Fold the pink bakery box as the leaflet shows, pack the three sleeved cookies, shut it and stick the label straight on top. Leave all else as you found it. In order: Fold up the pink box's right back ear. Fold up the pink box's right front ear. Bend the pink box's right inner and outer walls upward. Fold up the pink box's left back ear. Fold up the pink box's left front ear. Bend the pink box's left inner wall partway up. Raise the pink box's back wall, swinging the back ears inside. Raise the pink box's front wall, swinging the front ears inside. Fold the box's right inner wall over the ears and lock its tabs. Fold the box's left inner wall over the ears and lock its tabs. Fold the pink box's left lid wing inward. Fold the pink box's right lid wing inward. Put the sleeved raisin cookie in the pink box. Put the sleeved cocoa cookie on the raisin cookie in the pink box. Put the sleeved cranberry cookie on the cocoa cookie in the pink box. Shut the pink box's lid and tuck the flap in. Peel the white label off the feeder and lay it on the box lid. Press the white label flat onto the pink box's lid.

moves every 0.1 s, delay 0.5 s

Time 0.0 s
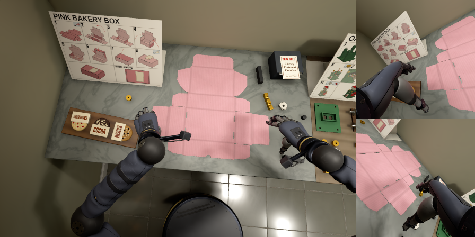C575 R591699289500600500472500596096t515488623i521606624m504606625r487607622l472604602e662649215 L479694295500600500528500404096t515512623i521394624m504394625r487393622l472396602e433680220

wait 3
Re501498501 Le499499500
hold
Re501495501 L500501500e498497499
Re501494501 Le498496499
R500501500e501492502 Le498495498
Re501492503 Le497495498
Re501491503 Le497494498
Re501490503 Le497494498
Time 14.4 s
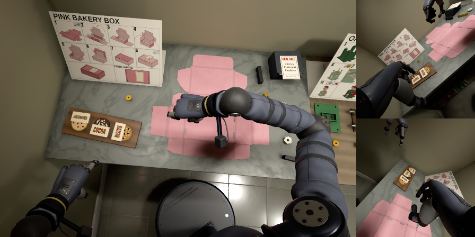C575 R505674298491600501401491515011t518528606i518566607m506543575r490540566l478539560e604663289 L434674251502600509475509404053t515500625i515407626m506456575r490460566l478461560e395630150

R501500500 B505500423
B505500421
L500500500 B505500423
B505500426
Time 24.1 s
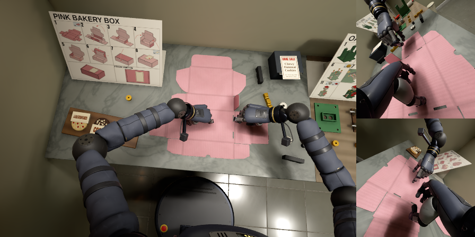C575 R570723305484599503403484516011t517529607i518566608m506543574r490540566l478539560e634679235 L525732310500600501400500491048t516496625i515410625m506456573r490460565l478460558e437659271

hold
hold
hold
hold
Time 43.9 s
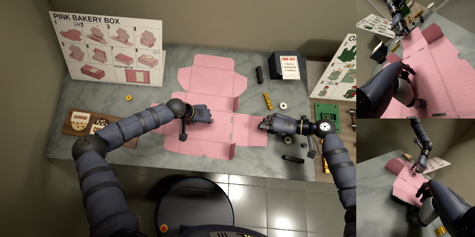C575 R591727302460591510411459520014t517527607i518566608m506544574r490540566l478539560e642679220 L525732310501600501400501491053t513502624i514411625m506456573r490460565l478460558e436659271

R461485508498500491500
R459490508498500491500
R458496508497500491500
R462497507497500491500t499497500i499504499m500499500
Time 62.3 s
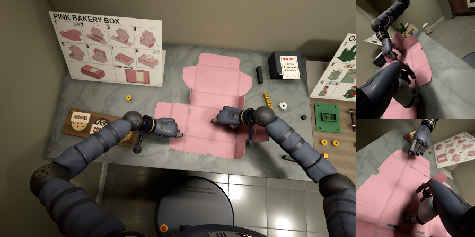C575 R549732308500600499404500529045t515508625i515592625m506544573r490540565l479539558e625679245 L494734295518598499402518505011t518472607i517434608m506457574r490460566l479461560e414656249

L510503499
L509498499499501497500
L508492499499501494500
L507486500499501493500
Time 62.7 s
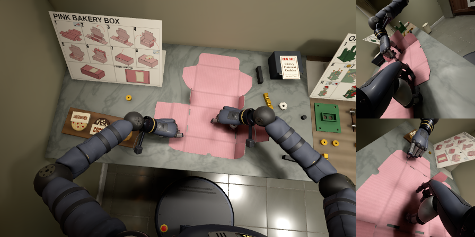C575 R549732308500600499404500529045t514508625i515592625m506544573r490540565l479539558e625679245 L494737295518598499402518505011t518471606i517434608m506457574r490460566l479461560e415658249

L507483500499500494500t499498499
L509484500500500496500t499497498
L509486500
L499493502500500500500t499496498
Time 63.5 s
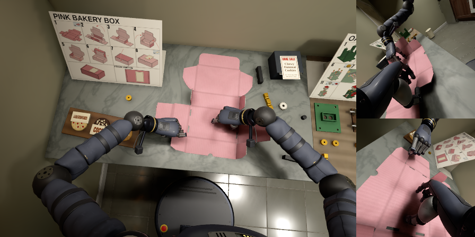C575 R550732308500600500404500529049t514503624i515590625m506544573r490540565l479539558e626679245 L499730295526596499404527505014t518474608i517434608m506457574r490460566l479461560e414658248

hold
hold
hold
hold
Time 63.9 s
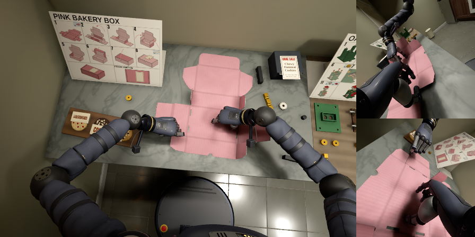C575 R550732308500600499404500529048t514504625i515591625m506544573r490540565l479539558e626679245 L496730295526597498404526505010t517470606i517434608m506457574r490460566l479461560e413657248

L504502499500499500500t501500499
L507503498
L509503498
L510502499500500499500
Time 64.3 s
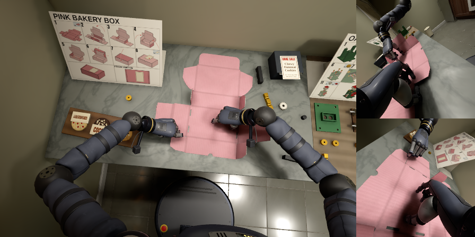C575 R550732308500600500404500529049t514504624i515590625m506544573r490540565l479539558e626679245 L495736295524597498403524505011t517472607i517434608m506457574r490460566l479461560e415659248

L508496499499500493500
L508488499499500487500
L515480499499500485500t500499500
L522476499499500488500
L530480498500500497500
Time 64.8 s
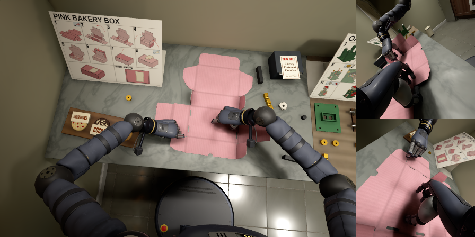C575 R550732308500600500404500529049t514504624i515590625m506544573r490540565l479539558e626679245 L497736294524597499403524504011t517472606i517434608m506457574r490460566l479461560e415659248

L533487498500500508500t499499500e505490520
L535494497500500515500e511485531
L534501497500500517500e518487535
R502512498 L532508497501499513500t500499500
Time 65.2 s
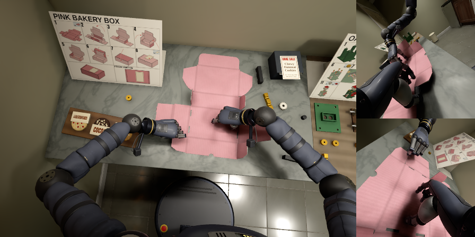C575 R550732308499600500404499529050t513502624i515589625m506544573r490540565l479539558e626679244 L499732294535594499406535504012t518473606i517434608m506457574r490460566l479461560e415661245

L530514498501499508500
L525521498t500498500
L519525499
L510518499
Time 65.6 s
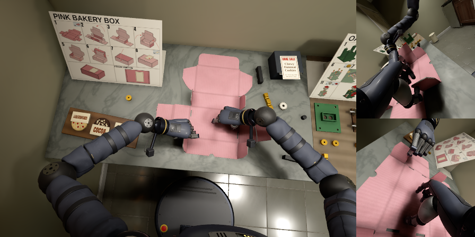C575 R550732308499600500404499529050t513502624i515590625m506544573r490540565l479539558e626679244 L513725292530595498405530504012t517472607i517434608m506457574r490460566l479461560e417659253

L502504501
L492484503
L483467505t501500500
L474462506t501501500e475474494
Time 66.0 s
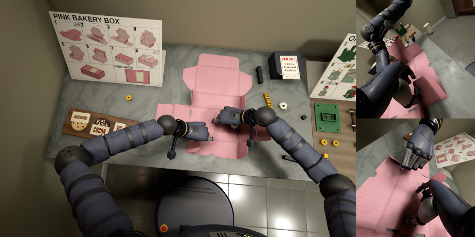C575 R550732308499600500404499529050t513501624i515590625m506544573r490540565l479539558e626679244 L525730291517599500402517504011t517472607i517434608m506457574r490460566l479461560e427660262

L468467508t500501500
L462480514t500501500
L459493519
L459503525
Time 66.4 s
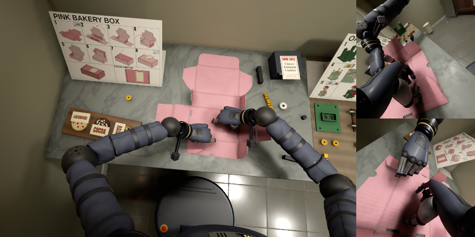C575 R550732308499600500404499529051t513501624i515589625m506544573r490540565l479539558e626679244 L526732290517599499402517504010t517470606i517434608m506457574r490460566l479461560e428661263

L461508529
L463510532
L464512534
L466513535e507503508
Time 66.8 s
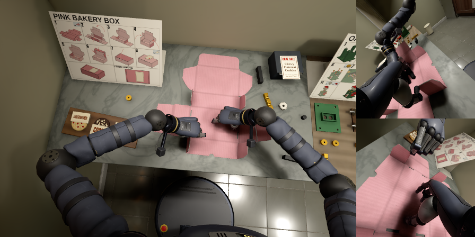C575 R550732308499600500404499529051t513501624i515589625m506544573r490540565l479539558e626679244 L513718293517599500402517504011t518471606i517434608m506457574r490460566l479461560e417651258

L467515533
L471524527
L476531518500500500500
L487523509
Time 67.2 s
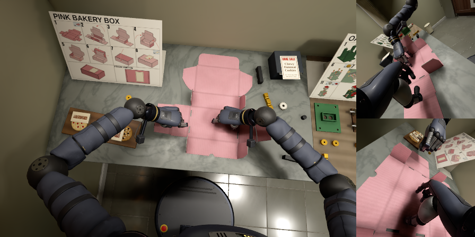C575 R550732308499600500404499529051t513501624i515589625m506544573r490540565l479539558e626679244 L496720304518598499402518504011t518471606i517434608m506457574r490460566l479461560e414651254

L496509504
hold
hold
L500505501
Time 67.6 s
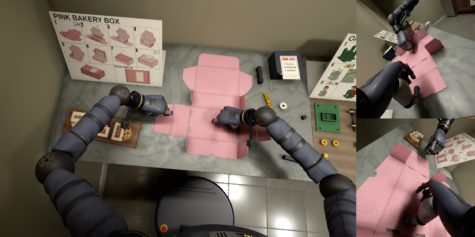C575 R550732308499600500404499529051t513501624i515589625m506544573r490540565l479539558e626679244 L482727317518598499402518504011t518471606i517434608m506457574r490460566l479461560e418654257

L500510500499499500500
L501513498
L502512498500499500500
L505508499
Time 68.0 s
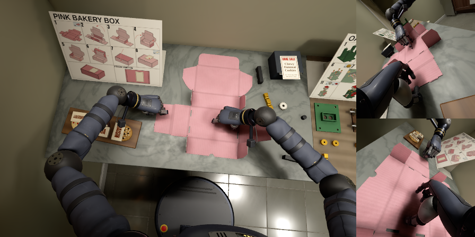C575 R550732308499600500404499529051t513501624i515589625m506544573r490540565l479539558e626679244 L478732319518598499402518504011t518471606i517434608m506457574r490460566l479461560e421657258

L507504500
L509504500t500501501
R503512498 L510503500
L508498500499500497500
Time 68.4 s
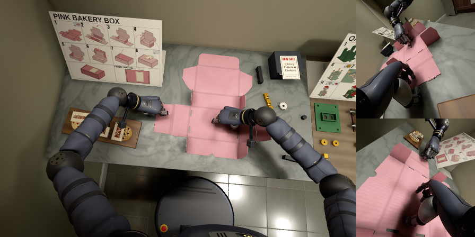C575 R550732308499600500404499529051t513501624i515589625m506544573r490540565l479539558e626679244 L478736319518598499402518503011t518471606i517434608m506457574r490460566l479461560e422658258

L508492500499500493500
L508486500499501492500e497497498
R503512497 L510482500500501494500t500497498
L513482499500500496500t500496497
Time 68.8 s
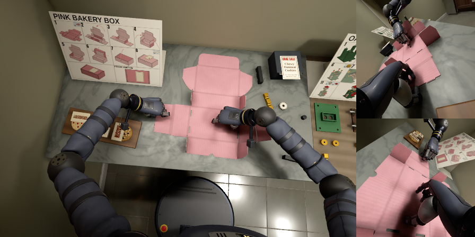C575 R550732308499600500404499529051t513501624i515589625m506544573r490540565l479539558e626679245 L480737318518598500402518502011t518472606i517434608m506457574r490460566l479461560e422659258

L516484499t500495497
L517486499t501494497
L516490499t501494497
L502499501499501500500t501493498
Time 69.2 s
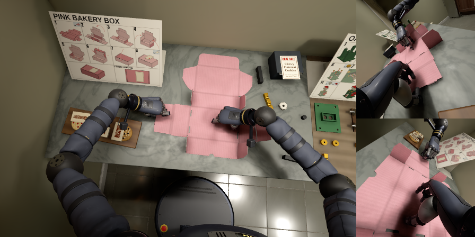C575 R550732308499600500404499529051t513501624i515589625m506544573r490540565l479539558e626679244 L481733318524597499403524502015t517475609i517434608m506457574r490460566l479461560e421659257

L487511503499501501500t501494498
L482525504499500502500t501498500
R501512498 L485534502500500503500t500502502
L492525501t500503502
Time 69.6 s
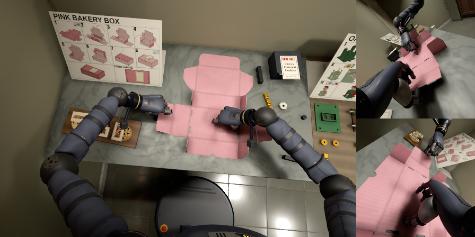C575 R550732308499600500404499529052t513499624i515589625m506544573r490540565l479539558e626679244 L484726318527596500404527502014t517475607i517434608m506457574r490460566l479461560e419656256

R501512498 L497510502
hold
Lt500501500
hold
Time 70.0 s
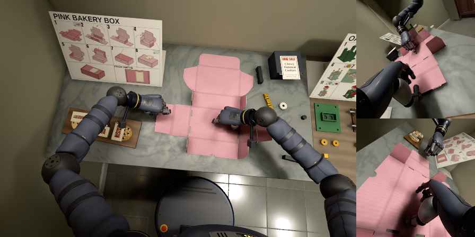C575 R550732308499600500404499529052t513500624i515590625m506544573r490540565l479539558e626679244 L482728318526597499403526502008t518468604i517434608m506457574r490460566l479461560e420657257

L502502501
L505504500e501499502
L508504500
L508502500499500499500
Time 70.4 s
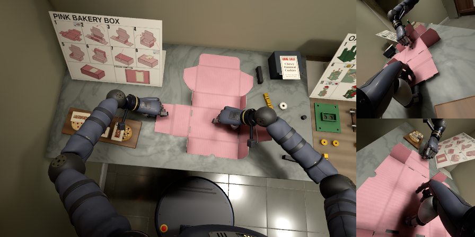C575 R550732308499600500404499529052t513500624i515589625m506544573r490540565l479539558e626679244 L479736318524597500403524502010t518471606i517434608m506457574r490460566l479461560e422660257

L507496500499500493500
L506488500499500486500
R502512497 L510478500499500485500t499499500
L516471499499501487500
L522467498500501492500
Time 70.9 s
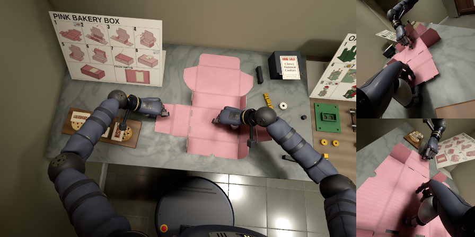C575 R550732308499600500404499529052t513499624i515589625m506544573r490540565l479539558e626679244 L480736318523597500403523502011t518472606i517434608m506457574r490460566l479461560e422660257

L526466498e492489501
R502512498 L529467499e493486503
L531470498499500500500t500498500e496487505
L534476498499500503500
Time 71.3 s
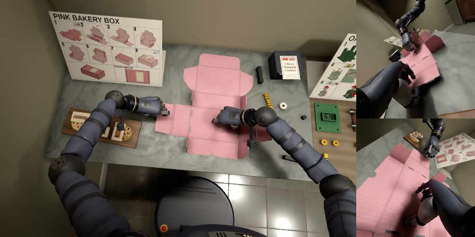C575 R550732308499600500404499529052t513499624i515588625m506544573r490540565l479539558e626679244 L482730318537593499407537502012t518473607i517434608m506457574r490460566l479461560e421661255

L537481497500500507500
L540486497500500509500t501498500
R501512498 L541490497500500509500
L542495497500500509500
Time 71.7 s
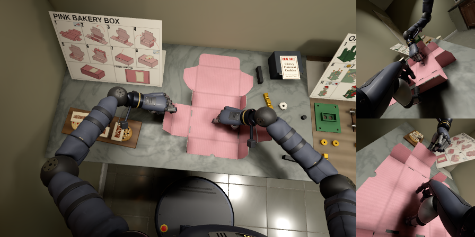C575 R550732308499600500404499529052t513500624i515589625m506544573r490540565l479539558e626679244 L492716317543590499410543503012t517472607i517434608m506457574r490460566l479461560e418657255

L538497497500500509500e518489523
L516487499500500506500t501500500
L493475503500499503500
L488475504500497503500
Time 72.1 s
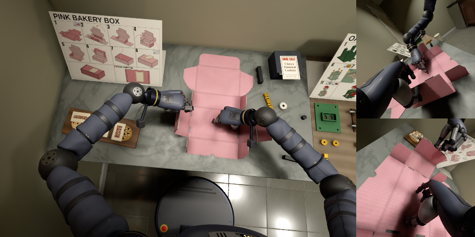C575 R550732308499600500404499529052t513500624i515589625m506544573r490540565l479539558e626679244 L507707315535594499406535503011t517472607i517434608m506457574r490460566l479461560e420652260

L497482503500496506500
L507492503499495509500t500501500
R502512498 L512499503499494511500
L509501503
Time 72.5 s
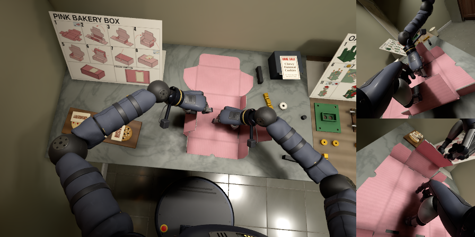C575 R550732308499600500404499529052t513499624i515589625m506544573r490540565l479539558e626679244 L521705313524597499403524503010t517471607i517434608m506457574r490460566l479461560e426648269

L503501502500499503500
hold
hold
hold
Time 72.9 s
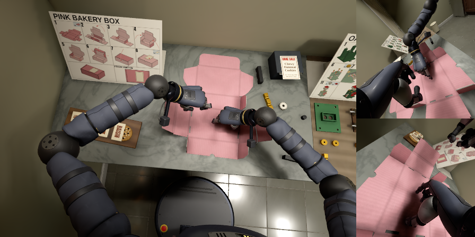C575 R550732308499600500404499529052t513499624i515588625m506544573r490540565l479539558e626679244 L518695314515599500401515497010t518471606i517434608m506457574r490460566l479461560e424641270

Lt500503504i499496506m500500504
Lt500513514i498484515m499495522
Lt500525517i503470516m498473542
Lt499533512i506469509m498448544
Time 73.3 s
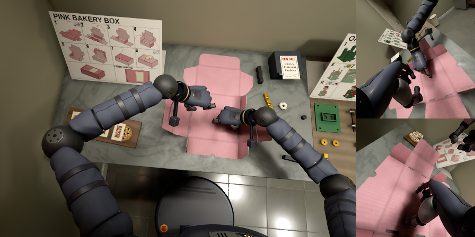C575 R550732308499600500404499529052t513500624i515589625m506544573r490540565l479539558e626679244 L520695314508600500400508494011t518472606i517434608m506457574r490460566l479461560e427639273

Lt499527503m499446526
Lt498515498i505491498m503466506
Lt498506498m502484499
hold
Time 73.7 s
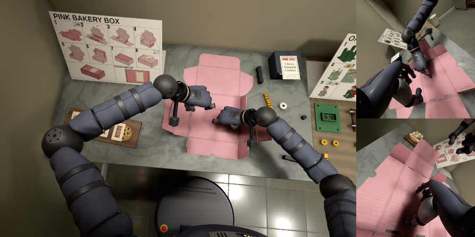C575 R550732308499600500404499529052t513499624i515589625m506544573r490540565l479539558e626679244 L520695314508600500401508494026t518480617i516423620m506455590r490460566l479461560e427639273

hold
hold
hold
hold
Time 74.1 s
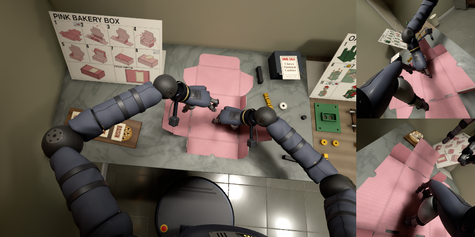C575 R550732308499600500404499529052t513499624i515589625m506544573r490540565l479539558e626679244 L520695314508600500401508494096t516511623i523397625m505399625r490460566l479461560e427639273

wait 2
R501505498i500504500l500500501 L502507502500496500500t500488502i500504500m500508501
R502498497t502504500i500500497m500500501r500500501l500500502 L504514501499493501500t500483502i500509500m500513501
R505490495500499501500t503507496i501490484 L505517499499492502500t500485501i500507499m500512500e503500502
R508483493501497503500t501511489i501487483m500500501 L506516498500492503500t500489500i500504498m500511500
R511480491501496503500t501511483i501490487 L506515497500491503500t500489500i500507499m500511500
R511480491501497503500t500509487i501490496 L506515497500491502500t500487500i500511500m500512500
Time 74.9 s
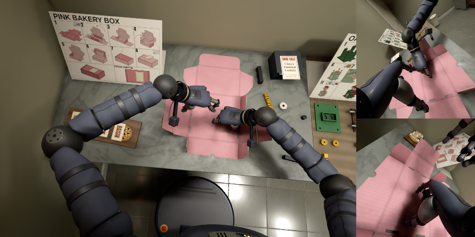C575 R550732308499600500404499529052t513500624i515589625m506544573r490540565l479539558e626679244 L520695314508600501401508493096t515512623i524399626m506394625r490460566l479461560e427639273

R512483491501497503500t501510492i501490499 L505516498500492502500t500488500i500512500m500512500
R511487489500497503500t501510498i501495500 L505517499500493502500t500490500i500511500m500512500
R511489487500498503500t501509499i500498500 L504519499499493502500t500493500i500512500m500511500
R511492485500498503500t500507498i501492497m500500499r500500499l500500499 L503519499499494502500t500492498i500505499m500505498r500500499l500500499
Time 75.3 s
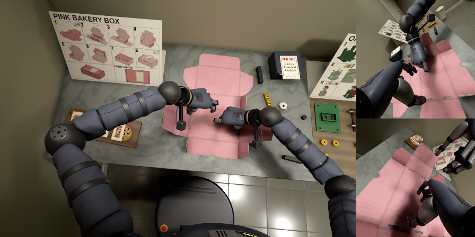C575 R553727305497600500404497526035t516511617i516578610m506544574r490540566l479539560e629678243 L522702314505600500402505481069t515493625i524409625m506410626r490460566l479461560e428640274

R512495483501499503500t499497500i500497500m500500501r500500501l501500500 L503520499500495501500t500499500i500503500m500503500r500500501l500501500
R512497482501499503500t500499500m500500501 L504521499t500493498i500505499m500505499r500499500l500500499
R512498481500499503500t501501501m500500501 L503523500500498501500t502480494i499513498m500512497r500499498l500500498
R513498481500499504500 L502525500t500497500i500502500m500502500r499500500l500499500e507509501
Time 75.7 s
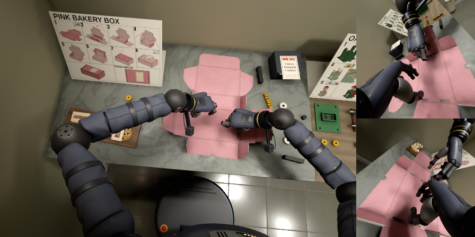C575 R557720301492600501403492523018t517523607i517569608m506544574r490540566l479539560e636675239 L525709313502600500405501470039t515479625i524424626m506426626r490460566l479461560e430642274

R513499481500500504500t500507498i501492497m500500498r500500498l500500499 L502525500t499508502i500497501m500495501r500500501l500500501e507509501
R512500481500500503500t500501500i500500499m500500499r499500500l499500500 L502524500e506510499
R512503484i500502500 L501518500
R511507488500499502500m500500501r500500501 L500512500
